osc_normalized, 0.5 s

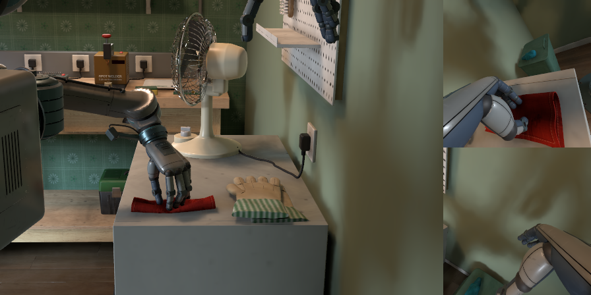R 503 145 425, 0 0 -100, 97 25 0, 93, tips 15 -10 122, 21 103 119, 4 105 123, -13 105 119, -28 101 98. L 213 495 16, 1 0 -100, -81 59 -1, 28, tips 15 -27 122, 21 -69 123, 4 -69 123, -13 -69 119, -28 -71 108. Camera 592 -723 501, -20 94 -27, 98 21 2

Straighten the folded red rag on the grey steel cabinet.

[0.000, 0.000, 0.000, 0.000, 0.000, 0.000, -1.00, 0.000, 0.000, 0.000, 0.000, 0.000, 0.000, 0.000, 0.000, 0.000, 0.000, 0.000, 0.000, 0.000, 0.000, 0.000, 0.000, 0.006, 0.000, -0.003, 0.006, -0.516, 0.39, 0.000, 0.000, 0.000, 0.000, 0.000, 0.000, 0.000, 0.000, 0.000, 0.000, 0.000, 0.000, 0.000, 0.000, 0.000]
